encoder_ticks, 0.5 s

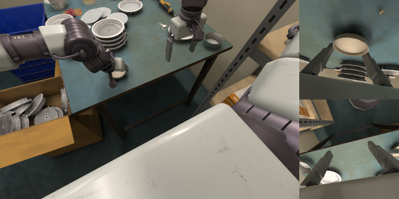R joints -32 135 30 120 -61 26 151, 426 -335 137, 0 0 -100, 0 100 0, 104. L joints 96 5 -104 97 -58 -26 147, 569 -98 27, 48 -29 -82, 52 85 0, 82. Torso joints 571. Camera 113 -32 505, 43 -23 -87, -46 -89 0
1679,3581,2391,3408,1354,2341,3762,104,3140,2103,861,3153,1392,1754,3724,82,571

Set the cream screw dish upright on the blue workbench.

1679,3581,2391,3409,1354,2341,3762,104,3122,2104,853,3148,1405,1739,3711,77,571
